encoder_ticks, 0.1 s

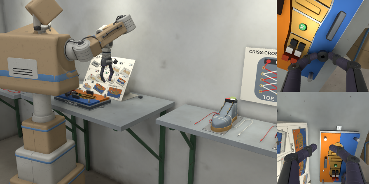R joints 123 32 -116 118 -70 20 10, 349 -240 162, 0 0 -100, -96 28 0, 30, tips 0 -23 146, 0 24 146. L joints 114 -15 -118 107 -51 11 -136, 264 9 65, 0 0 -100, -97 -23 0, 22, tips 0 20 145, 0 -19 146. Torso joints 528. Base. Camera -1235 -1091 593, 89 36 -28, 37 -93 0
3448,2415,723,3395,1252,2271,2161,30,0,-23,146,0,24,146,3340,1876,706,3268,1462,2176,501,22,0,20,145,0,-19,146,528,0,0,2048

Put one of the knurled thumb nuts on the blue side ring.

3449,2414,724,3394,1251,2273,2161,30,0,-23,146,0,23,147,3341,1881,711,3268,1452,2183,314,8,0,0,137,0,11,131,528,0,0,2048
